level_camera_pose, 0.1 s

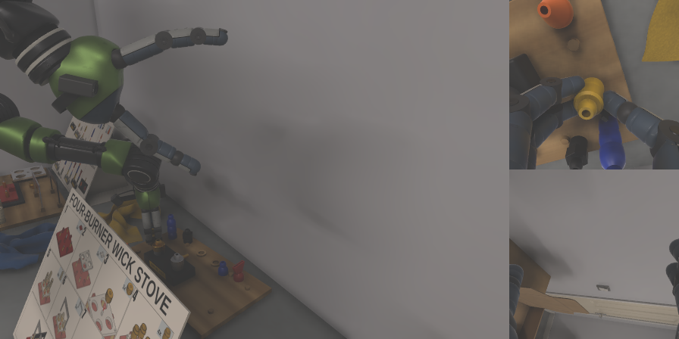R -61 92 423, 97 24 10, 24 -97 3, 126, tips 0 -75 146, 12 74 147, -12 74 147. L -259 519 845, 1 100 0, -31 0 95, 14, tips 0 14 143, 12 -17 146, -12 -16 146. Base. Camera 562, 0 37 93, 100 0 0
R485523356597524510524403503126t500500500i500500500m500500500 L435630461501600500469500595014t500500500i500500500m500500500 B500500500

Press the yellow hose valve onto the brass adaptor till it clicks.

L436620460519598501450508586000t500473484i500524489m500526488
